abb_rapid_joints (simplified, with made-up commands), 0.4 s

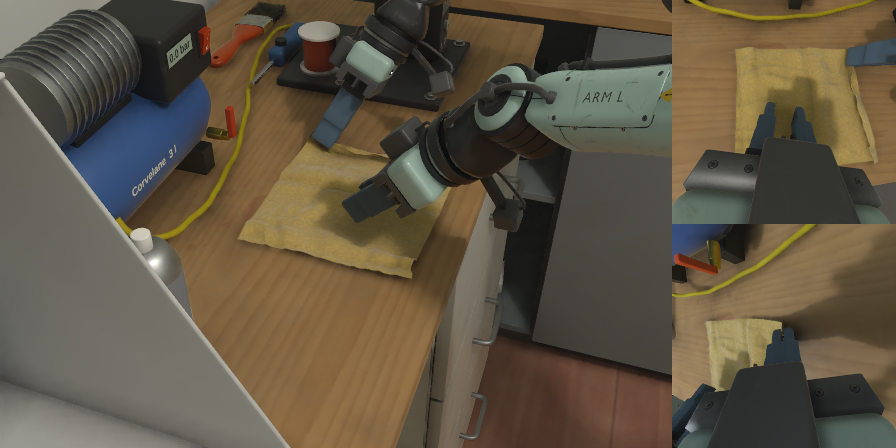R joints 45 36 49 64 -20 51 -3, 534 -340 24, 51 33 -80, -7 -91 -42, 2. L joints -46 41 -5 83 -60 27 55, 469 -186 44, 63 -31 -71, -44 -90 1, 24. Torso joints 237. Camera 404 461 541, 12 -77 -63, -99 -13 -2
T_ROB_R: MoveAbsJ [45.0,35.9,49.3,64.5,-19.8,50.9,-2.7], v10, fine, tool0;
T_ROB_R: g_MoveTo 2.0;
T_ROB_L: MoveAbsJ [-45.6,40.7,-4.9,83.5,-60.4,26.7,54.8], v10, fine, tool0;
T_ROB_L: g_MoveTo 24.0;
Set_torso [237.1];

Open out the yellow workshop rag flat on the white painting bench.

T_ROB_R: MoveAbsJ [44.7,36.4,49.2,63.4,-19.9,51.5,-2.9], v20, fine, tool0;
T_ROB_R: g_MoveTo 1.9;
T_ROB_L: MoveAbsJ [-45.5,41.9,-8.5,86.1,-63.6,21.8,58.7], v80, fine, tool0;
